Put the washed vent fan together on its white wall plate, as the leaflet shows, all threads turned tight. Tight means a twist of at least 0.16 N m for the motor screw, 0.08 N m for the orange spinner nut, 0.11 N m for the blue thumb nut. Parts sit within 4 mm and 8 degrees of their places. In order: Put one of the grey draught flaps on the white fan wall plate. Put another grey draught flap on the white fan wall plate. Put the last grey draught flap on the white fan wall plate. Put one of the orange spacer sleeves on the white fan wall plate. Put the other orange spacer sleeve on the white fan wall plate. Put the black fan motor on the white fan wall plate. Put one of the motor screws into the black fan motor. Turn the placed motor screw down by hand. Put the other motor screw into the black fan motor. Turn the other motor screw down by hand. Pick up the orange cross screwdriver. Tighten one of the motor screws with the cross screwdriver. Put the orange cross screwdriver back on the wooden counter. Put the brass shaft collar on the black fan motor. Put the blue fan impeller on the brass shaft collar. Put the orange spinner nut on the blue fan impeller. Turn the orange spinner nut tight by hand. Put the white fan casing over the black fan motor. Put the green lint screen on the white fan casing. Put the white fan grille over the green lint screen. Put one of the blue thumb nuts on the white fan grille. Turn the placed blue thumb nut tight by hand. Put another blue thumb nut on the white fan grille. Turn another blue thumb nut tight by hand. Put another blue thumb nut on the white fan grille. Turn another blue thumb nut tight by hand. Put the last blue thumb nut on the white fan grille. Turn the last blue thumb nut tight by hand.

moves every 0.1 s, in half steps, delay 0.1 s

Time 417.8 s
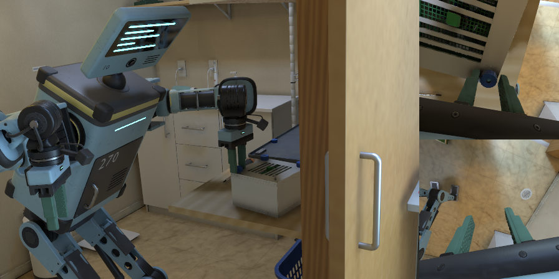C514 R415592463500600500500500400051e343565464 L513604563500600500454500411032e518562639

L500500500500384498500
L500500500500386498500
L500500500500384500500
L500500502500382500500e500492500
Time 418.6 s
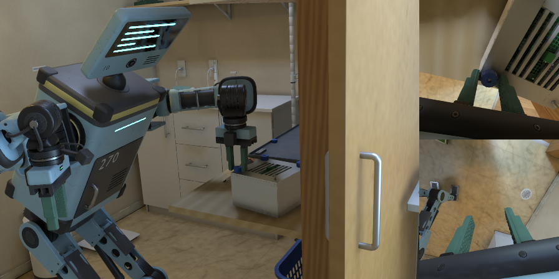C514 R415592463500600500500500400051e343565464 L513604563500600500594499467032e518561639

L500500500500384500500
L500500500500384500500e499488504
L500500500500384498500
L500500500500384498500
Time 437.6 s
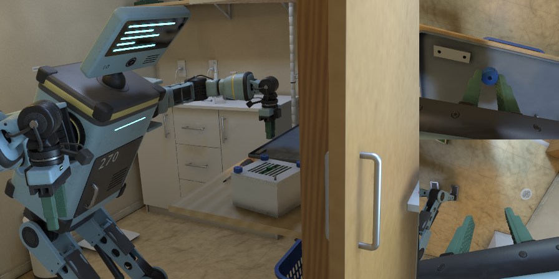C514 R415592463500600500500500400051e343564464 L554617698501600501554499584024e480565722

L461474386499472502500
L459476387500466500500
L459476389500464500500
L459476389498460500500e539492474
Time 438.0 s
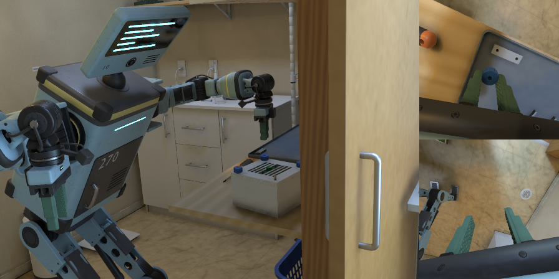C514 R415592463500600500500500400051e343564464 L544611671501600501533499595024e485565719

L459476389499458502500
L459474389500456500500
L459476387500454500500
L459476389500452500500
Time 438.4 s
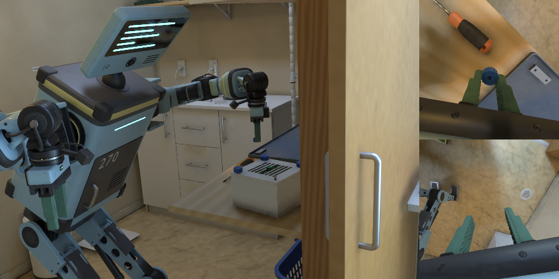C514 R415592463500600500500500400051e343564464 L536606650501600500506500600024e492564713

L462478390498450500500e557486432
L462478390500450500500
L460476391500450500500
L460476391500450500500
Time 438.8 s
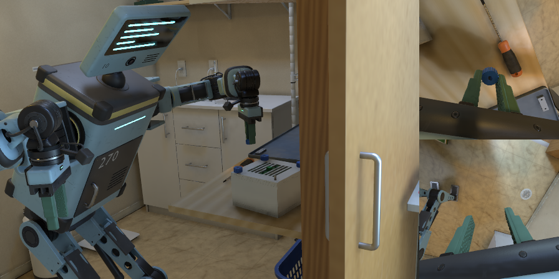C514 R415592463500600500500500400051e342564464 L526601623500600501466500594024e508561694

L461474388498448500500e546476404
L459476387498448500500
L459476389500448500500
L463476390500450500500e524466393
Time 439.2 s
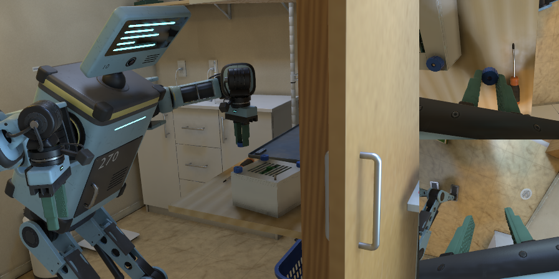C514 R415592463500600500500500400051e343564464 L518596602500600500437500578024e515558678

L469478388500454500500e511450396
L481480385498466499500e503456392
L497482383498478499500e497472391
L520488385500480500500
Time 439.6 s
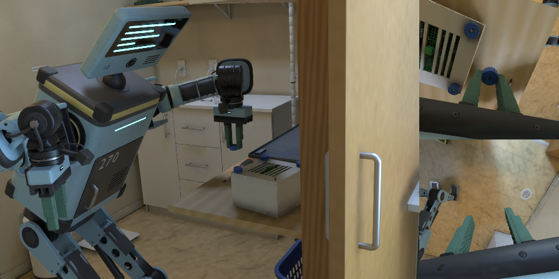C514 R415592463500600500500500400051e343564464 L511591575500600500415500553024e517548648

L542494390500476500500
L563498401498468499500
L578504416497462497500
L582508434500460498500
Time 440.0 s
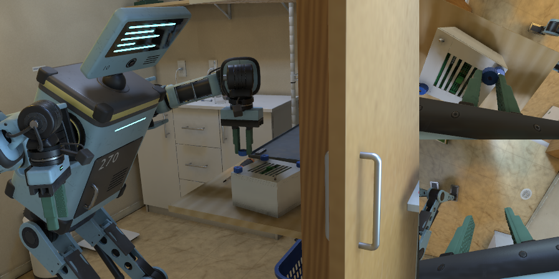C514 R415592463500600500500500400051e343565464 L521589553499600500406499534024e513547626

L573508448500464498500
L559506464500470498500
L544504478500476498500
L526502489500486498500
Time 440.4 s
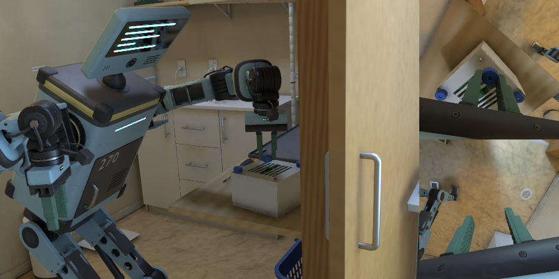C514 R415592463500600500500500400051e343565464 L533590543499600500401499512024e509548615

hold
hold
hold
hold
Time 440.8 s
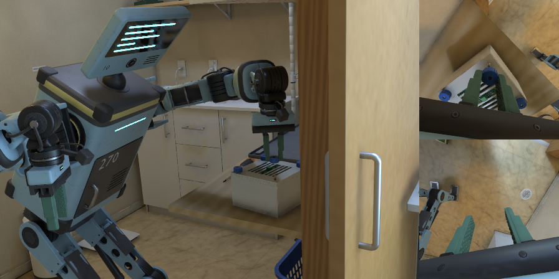C514 R415592463500600500500500400051e343565464 L537591541500600500400500506024e507548611

hold
L502502501
hold
hold
hold
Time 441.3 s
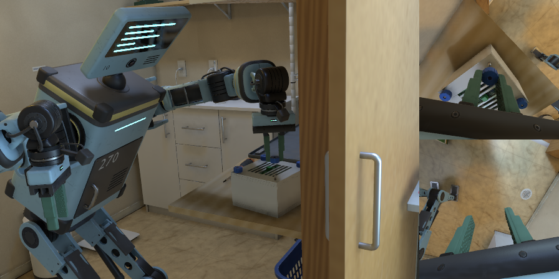C514 R415592463500600500500500400051e343565464 L537591541500600500400500506024e507548612

L500520502
L499538502
L499544502
L500534500
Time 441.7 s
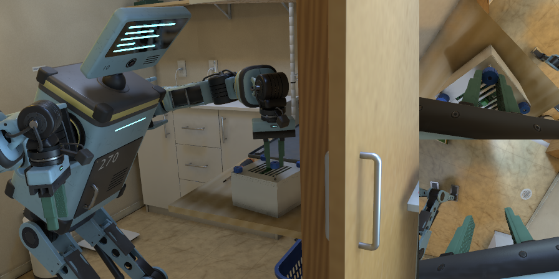C514 R415592463500600500500500400051e343565464 L537597542500600500400500506024e509551613

L500522500
L500514500
L500510500
L500510500
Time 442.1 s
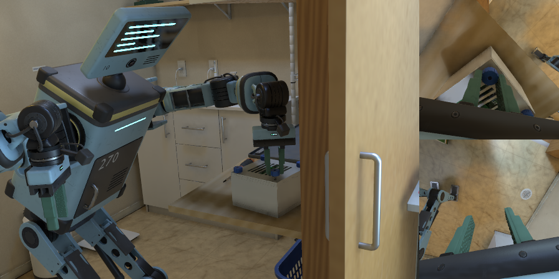C514 R415592463500600500500500400051e343565464 L537601542500600500400500506024e509553613

hold
L500502500
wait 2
L500510500
L500516500
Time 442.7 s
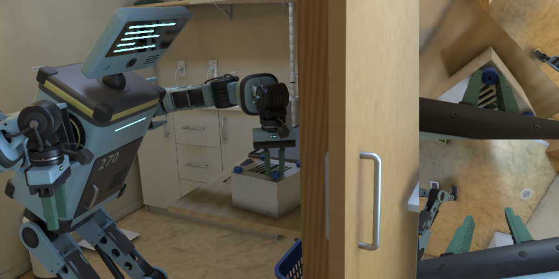C514 R415592463500600500500500400051e343565464 L537602542500600500400500506024e510554614

L500514500
L500506500
hold
hold
L502504500500546500500
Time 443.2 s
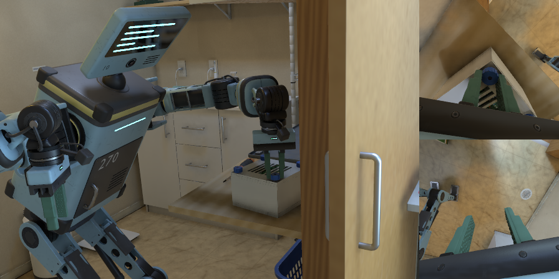C514 R415592463500600500500500400051e343565464 L537603542500600500400500506024e510555614

L504502499500592500500
L503500497500614500500
L503500497500618500500
L503500495500618502500
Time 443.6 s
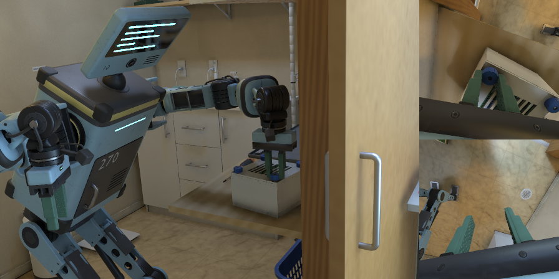C514 R415592463500600500500500400051e343565464 L537603541500600500417500556024e510555613

L503500495500618502500
L501500496500618500500
L501500496500618500500
L499500496500618502500
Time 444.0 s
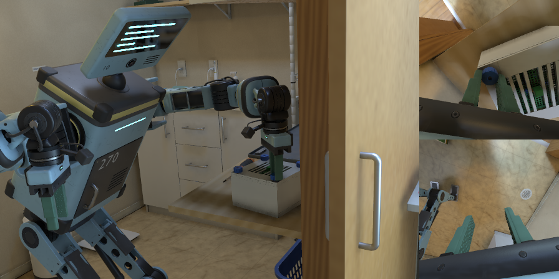C514 R415592463500600500500500400051e343565464 L538603541500600500490500600024e509556612

L499500494500618500500
L497500497500616500500
L497500497500618502500
L495500497502618501500
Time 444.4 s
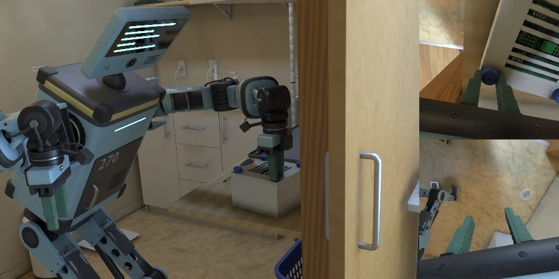C514 R415592463500600500500500400051e343565464 L538603540500600499577500564024e509556611

L495500497500618500500
L496500499500620500500
L496500501500618500500
L496500501500616502500
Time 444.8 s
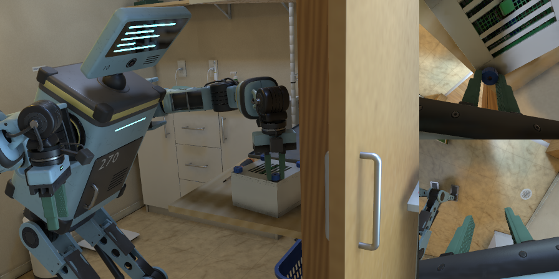C514 R415592463500600500500500400051e343565464 L537603539500600500598500481024e509557611

L496500501500618502500
L497500503500618502500
L497500503500618502500
L499500504500618502500
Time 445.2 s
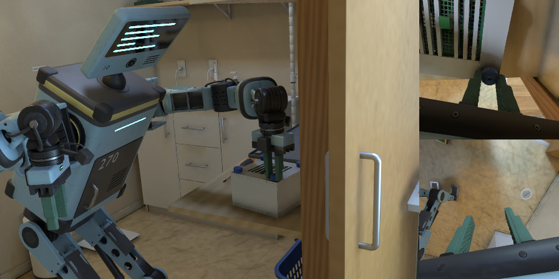C514 R415592463500600500500500400051e343565464 L536603540500600500558500419024e509557612

L499500504500618502500
L501500504502618501500
L501500504502618501500
L503500503502618501500
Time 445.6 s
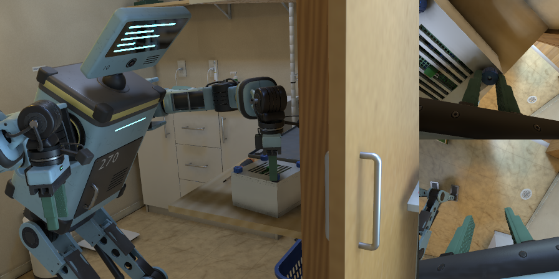C514 R415592463500600500500500400051e343565464 L536603541500600500475500403024e510557613

L503500503500612500500
L502500501500574500500
hold
hold
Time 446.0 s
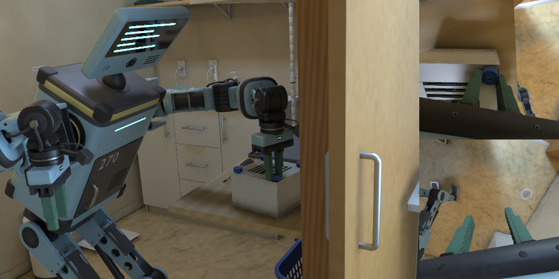C514 R415592463500600500500500400051e343565464 L536604542500600500416500446024e510558614

L500500500500500500500
L500500500500500500510
L500500500500500500508
hold
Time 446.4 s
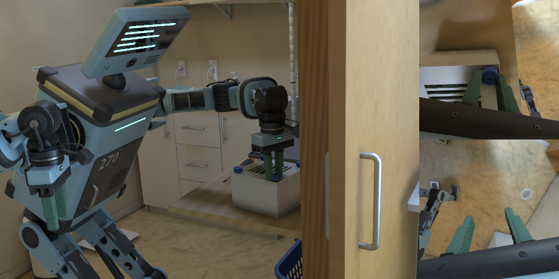C514 R415592463500600500500500400051e343565464 L536604542500600500415500448031e510558614

hold
L500500500500496500500
L501500496500458500500
L504500493500412500500
L505500495500390500500
